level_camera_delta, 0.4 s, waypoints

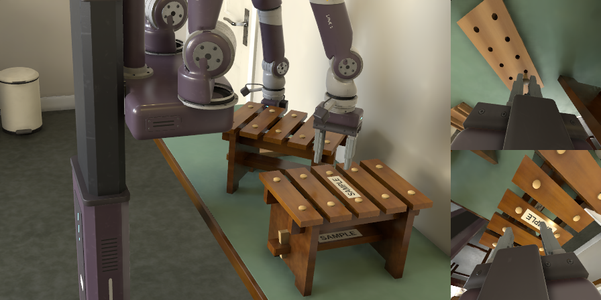R 267 589 1249, 0 100 0, 91 0 -42, 56. L 178 771 1804, 1 100 0, -35 0 -94, 14. Base. Camera 842, 2 42 91, 100 -5 0

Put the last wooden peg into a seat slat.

R500500500500500500500 L473360450500530501486 B500500500
